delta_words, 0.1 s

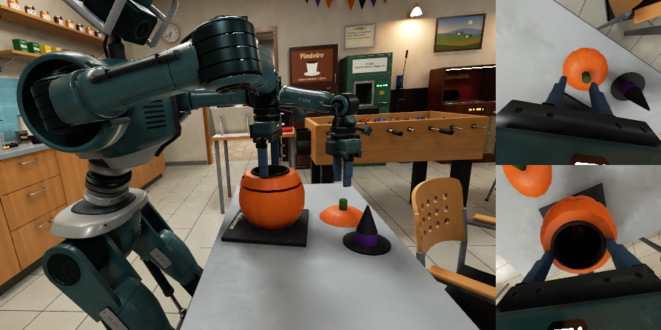R 46 180 697, 0 100 2, -34 1 -94, 99. L 254 245 753, 0 100 0, 18 0 -98, 43. Base. Camera 350, -1 24 97, 100 6 0

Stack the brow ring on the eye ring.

R down 5 away 1 tipaway 0 close 11 L right 0 B500500500
